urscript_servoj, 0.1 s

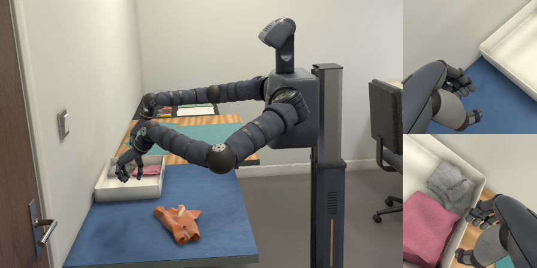R joints 74 45 -72 66 69 -71 23, 660 -345 109, -27 1 -96, 96 -4 -27, 48, tips 15 15 125, 21 78 126, 4 78 126, -12 78 122, -27 80 109. L joints 66 39 -64 90 59 -64 36, 640 145 139, -4 -17 -98, -97 24 0, 28, tips 15 -25 124, 21 -69 125, 4 -69 125, -12 -69 122, -28 -71 109. Torso joints 682. Base. Camera 349 1844 748, 2 -97 -26, -100 0 -6
servoj([1.2989, 0.7790, -1.2615, 1.1526, 1.2042, -1.2469, 0.4071]) # right
rq_move(128) # right
set_thumb([0.015, 0.015, 0.125]) # right
set_index([0.021, 0.078, 0.126]) # right
set_middle([0.004, 0.078, 0.126]) # right
set_ring([-0.012, 0.078, 0.122]) # right
set_little([-0.027, 0.080, 0.109]) # right
servoj([1.1506, 0.6820, -1.1091, 1.5649, 1.0285, -1.1111, 0.6301]) # left
rq_move(180) # left
set_thumb([0.015, -0.025, 0.124]) # left
set_index([0.021, -0.069, 0.125]) # left
set_middle([0.004, -0.069, 0.125]) # left
set_ring([-0.012, -0.069, 0.122]) # left
set_little([-0.028, -0.071, 0.109]) # left
set_torso([0.682])
set_base([0.000, 0.000, 0.0000])

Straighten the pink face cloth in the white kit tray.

servoj([1.2792, 0.8255, -1.2772, 1.2325, 1.2393, -1.1617, 0.3252]) # right
rq_move(144) # right
set_thumb([0.015, 0.018, 0.124]) # right
set_index([0.021, 0.076, 0.126]) # right
set_middle([0.004, 0.077, 0.126]) # right
set_little([-0.027, 0.079, 0.109]) # right
servoj([1.1509, 0.6817, -1.1090, 1.5640, 1.0290, -1.1112, 0.6294]) # left
set_thumb([0.015, -0.025, 0.125]) # left
set_ring([-0.012, -0.068, 0.122]) # left
set_base([0.000, 0.000, -0.0001])
